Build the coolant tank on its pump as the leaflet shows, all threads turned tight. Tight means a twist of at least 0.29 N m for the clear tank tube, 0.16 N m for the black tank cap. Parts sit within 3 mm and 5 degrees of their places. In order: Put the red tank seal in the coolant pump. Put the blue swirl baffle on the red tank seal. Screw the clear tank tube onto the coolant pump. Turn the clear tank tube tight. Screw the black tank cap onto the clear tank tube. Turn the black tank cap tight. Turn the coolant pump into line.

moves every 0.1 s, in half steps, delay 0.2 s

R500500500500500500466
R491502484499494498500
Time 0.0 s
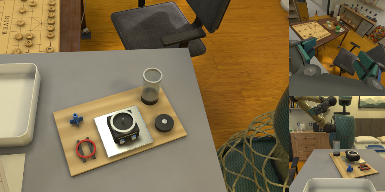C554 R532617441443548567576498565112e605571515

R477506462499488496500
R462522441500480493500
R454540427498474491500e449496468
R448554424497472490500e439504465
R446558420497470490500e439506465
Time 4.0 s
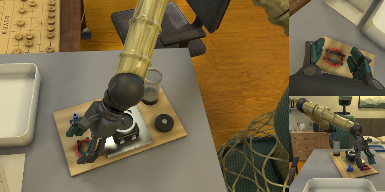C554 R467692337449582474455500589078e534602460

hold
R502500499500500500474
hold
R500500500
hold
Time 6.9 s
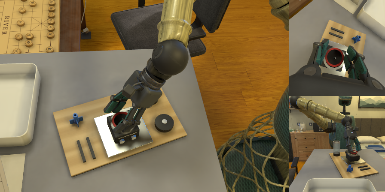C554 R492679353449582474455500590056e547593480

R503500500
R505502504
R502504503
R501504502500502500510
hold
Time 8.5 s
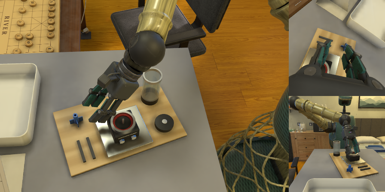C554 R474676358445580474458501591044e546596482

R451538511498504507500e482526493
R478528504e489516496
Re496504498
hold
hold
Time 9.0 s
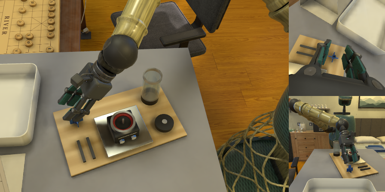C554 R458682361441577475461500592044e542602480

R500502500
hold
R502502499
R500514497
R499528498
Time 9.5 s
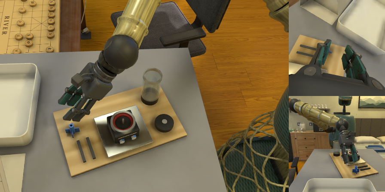C554 R459682361441577475461500592044e542602480

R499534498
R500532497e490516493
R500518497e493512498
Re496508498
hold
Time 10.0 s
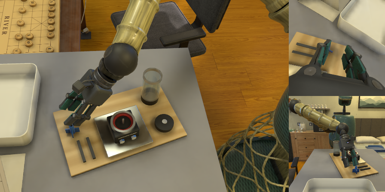C554 R458688361441576474461501592044e540604479

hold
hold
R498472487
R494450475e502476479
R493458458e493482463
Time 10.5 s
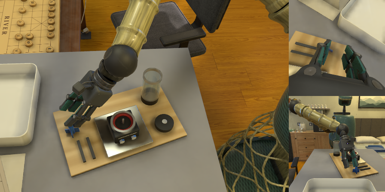C554 R458689361441577475461500592044e540605479

R490482450e485490454
R492496466e489498468
hold
hold
hold
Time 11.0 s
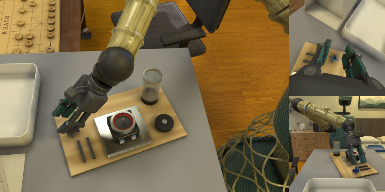C554 R456682351441577475461500592044e538601471

hold
R499500498
R500508500
R501522502
R501532502
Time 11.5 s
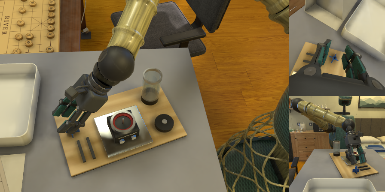C554 R456682351441577475461500592044e538601471

R501534502e490516497
R503526500e492514499
Re496506498
R500500500
hold
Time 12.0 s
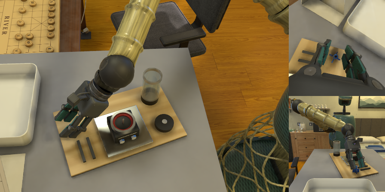C554 R456689352441577475461500592044e537604471

hold
hold
R501500502501502502460
R500500500501502502460
R500500500500500500460
R500500500500500500472
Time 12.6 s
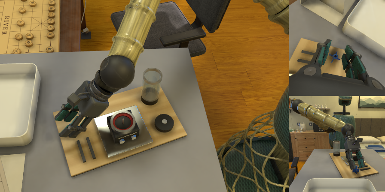C554 R456689352440576476462500592038e537604471

hold
hold
hold
hold
R502466499502496499500e509490508
R502430499502494499500e518478514
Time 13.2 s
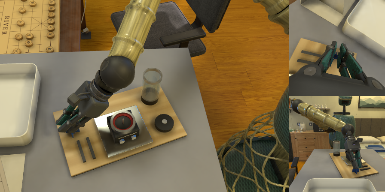C554 R456689352440576476462500592012e537604471

R507410500499490498500e524468519
R520412500500488500500e528468524
R546428501500488500500e531472535
R574452502500486500500e533478541
R591474502500486500500e532484543
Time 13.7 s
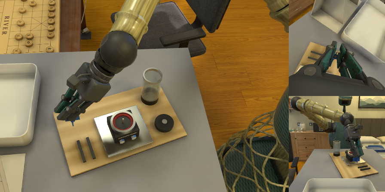C554 R460670352443577471455500589012e541598475

R597492503500488500500e529490539
R597502503499490498500e526490535
R594504503500488497500e524492532
R574512502502490499500e516498525
R552522499502492499500e506506515
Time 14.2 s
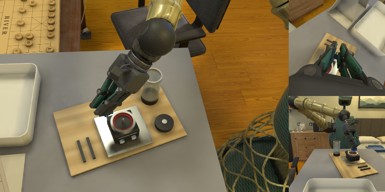C554 R485666354446576464445500583012e550594486

R526524498
R507520500499498498500
R502516499
R500516500
hold
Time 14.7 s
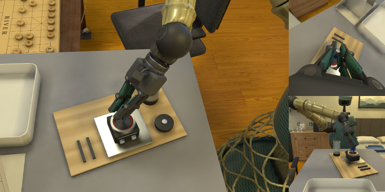C554 R494670354448577462441500580012e552594489

hold
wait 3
R500508500
R500518500
R502522499
R502520499500500500532
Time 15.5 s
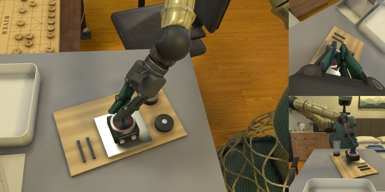C554 R494673354448577462441500580012e551595489

R502512499
hold
hold
hold
hold
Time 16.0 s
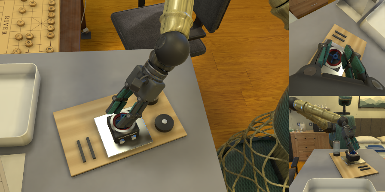C554 R494677354448577462441500580040e550597489

R500464500504502495540e508484497
R502432503508506487500e518466494
R512430516512510479500e522462493
R523450531514512472500e520470497
R533470548515514469500e520480510
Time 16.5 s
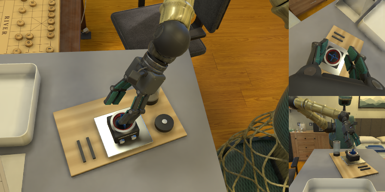C554 R494668355452581466443501582073e552593488

R544486562516514468500e520490520
R550496570519514469500e521496525
R552502574519514469500e520500527
R553504575518514467500
R552504574518514467500
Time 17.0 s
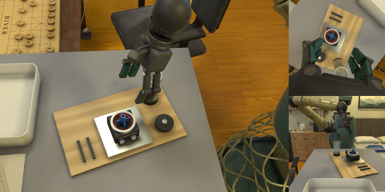C554 R505662370474595484455502589084e558589492

R545510564517514470500
R536516548517512473500
R520514527511508482500
hold
hold
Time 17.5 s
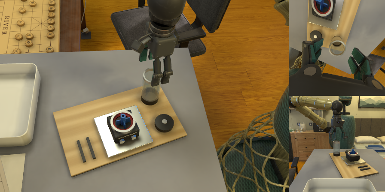C554 R516664386497600498465500594084e562589498

hold
R499524498
R499546498e484520499
R498554497
R498548497
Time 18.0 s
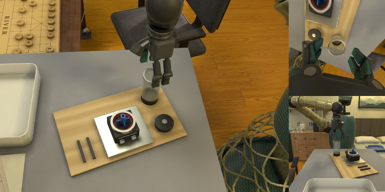C554 R516666387500600500466500594084e561589498

R500526497
R502508499
hold
hold
R500498500500500500465
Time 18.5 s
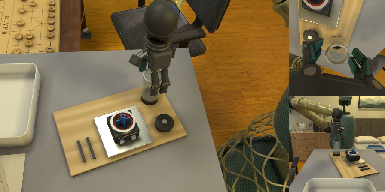C554 R516676387500600501466499594084e558593497

hold
hold
hold
hold
hold
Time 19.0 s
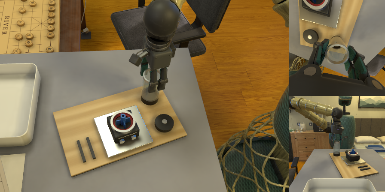C554 R516676387500600501466499594055e558593497

R500502497500500500493
hold
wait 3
R500464500497496500500
R499424498496494498500e518486511
R498398494496492498500e518480504
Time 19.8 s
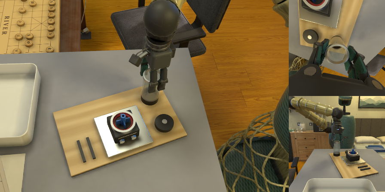C554 R516676387500600501466499594055e558593497

R491398484496490498500e511478492
R469418458496488498500e489478466
R450444435495488496500
R438474419495488496500
R433494413496490498500
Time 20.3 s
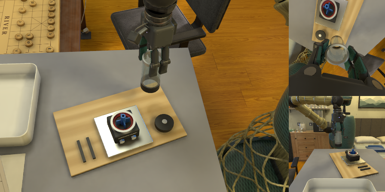C554 R513653383501600496458504591055e560588495

R434506414494490499500
R440514422494490499500e451518427
R462526451496494501500
R486534481497496502500
R500528497
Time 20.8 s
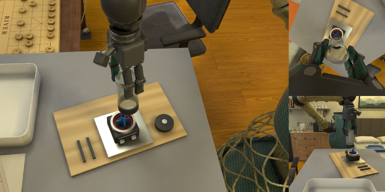C554 R496650360506600493449509586055e547588473

R501518502
R500510500
hold
hold
hold
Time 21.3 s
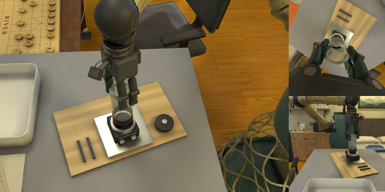C554 R494657358505599491448510585055e545590471

R504508495
R504518489
R503518490
R500510497
R499504506
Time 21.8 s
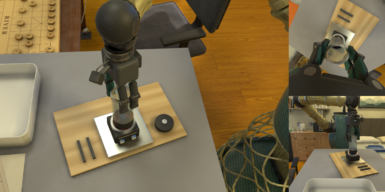C554 R495659356505600491448510585055e544591470

R497502510
R496500508
R496500505
R498502504
R502504499507500502500
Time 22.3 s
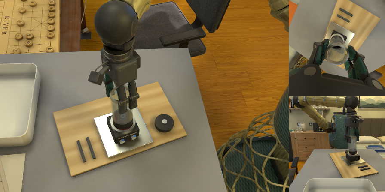C554 R494661358506599490448511585055e544592471

R502504493512500506500
R504502489513500508500
R506502488512500509500
R507502490510500507500
R505500494
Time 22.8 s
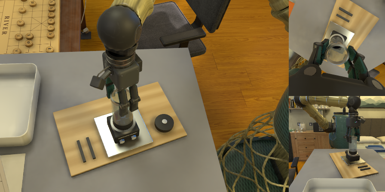C554 R495661356503600496448505585056e544590468

R502500499503500500500
R500498500
hold
R500498500500508500504e498504501
R500498500500546500500e508488494
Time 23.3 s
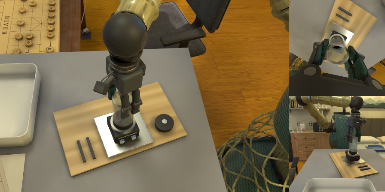C554 R496662355500600500448500585055e545587465

R500498500500586500500
R502498499500606500500
R502498499500610500500e528456477
R502498499501610502500
R503498500501608502500
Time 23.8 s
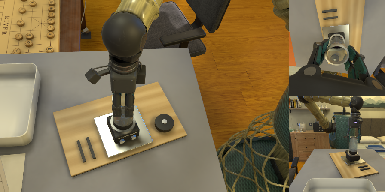C554 R495662355501600500510500599055e548581462

R503498500501608502500e532452466
R503498500500608500500
R503498500500608500500
R503498500500610500500
R503498500503610500500e542452446
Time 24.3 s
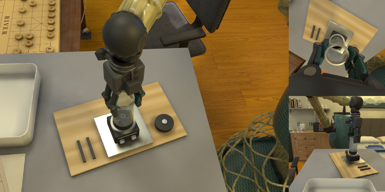C554 R495662355500600499591500542055e557569453

R504498499503608500500
R504498499502608499500
R504498499502610499500
R504498499502610499500
R506498498502608499500e548466424
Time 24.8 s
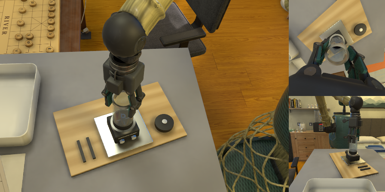C554 R495662355500600499582500443055e568556439

R506498498503608500500
R506498498503608500500
R506498498502610499500e547482413
R506498498503608498500
R506498498503608498500
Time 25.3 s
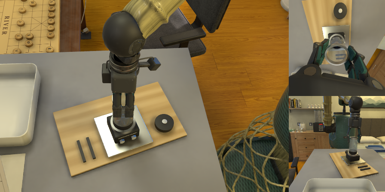C554 R495662355499600499492499400055e581547418

R508498497503608498500
R508498497503608498500e543504406
R508498497503600498512e537510413
R508498497502564499500e523508443
hold
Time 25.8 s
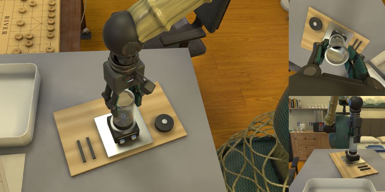C554 R495662355499600499410499456055e593546394

R501500502502502499500
R498502501502492499500
R500502500502454499500
R502500499500412500500
R500500503499394498500
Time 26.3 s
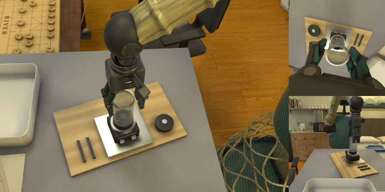C554 R495662355500600500406500467068e596547387

R498500501499392498500
R499500498500390500500e454506596
R502500499500390500500
R500500503499392498500
R499498498499392498500
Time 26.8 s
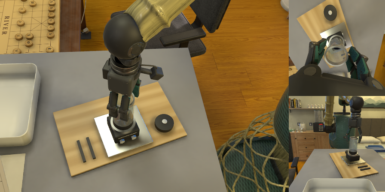C554 R496662355500600501478501402068e586546410

R499500498500392500500
R500500500500392500500
R500500500499392498500e449538580
R500500500499392498500
R498502501500392500500
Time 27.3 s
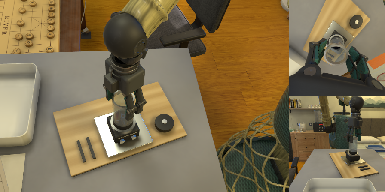C554 R496662355500600501565501424068e573552431

R502500499500392500500e455544561
R502500499499392498500
R498502501499392498500
R497502500500392500500e461550544
R500500497500392500500
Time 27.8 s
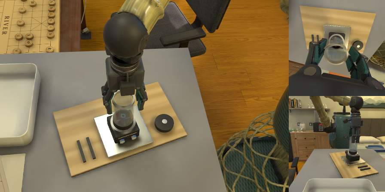C554 R496662355500600500596500529068e560564449

R502500499500392500500
R500500500500392500500e466550535
R500500500500392500500
R500502500502392499500
R500500500502392499500e471546521
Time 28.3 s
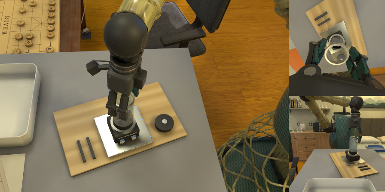C554 R496662355500600500524500597068e550577460

R502500499500400500500
R500500500500438500500
R502500499500478500500
hold
R500500500500502500482
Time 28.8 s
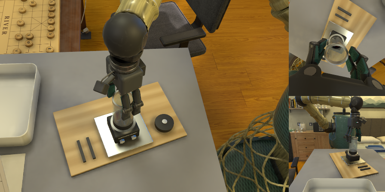C554 R495662355500600500447500585068e544588465

hold
hold
R500500500
R500500500500508500500
R500500500500546500492e507488492
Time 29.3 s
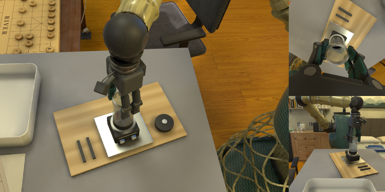C554 R496662355500600500447500585056e544588465

R500500500500586500500
R500500500500604500500
R500500500500610500500e528456477
R500500500500610500500
R502500499500610500500
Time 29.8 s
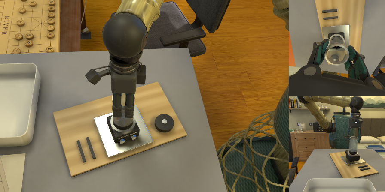C554 R496662355500600500509500600056e548582462

R502500499501610502500e533452468
R503500500501608502500
R503500500500608500500
R503500500500608500500
R503500500503608500500e541452447
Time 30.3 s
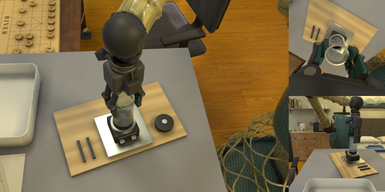C554 R495662355500600499591500541056e556569454

R504500499503608500500
R504500499503610500500
R504498499503608500500
R504498499503608500500e548462430
R506498498503610500500
